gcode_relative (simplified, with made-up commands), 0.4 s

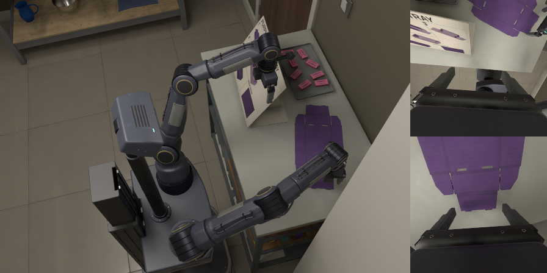R 649 -59 46, 0 0 -100, 94 -33 0, 110. L 473 238 349, 0 0 -100, 0 -100 0, 110. Base. Camera 118 -613 1545, 6 51 -86, 97 -23 -6

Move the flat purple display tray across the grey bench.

T1 G91 G1 X-0.8 Y0.3 Z-9.4
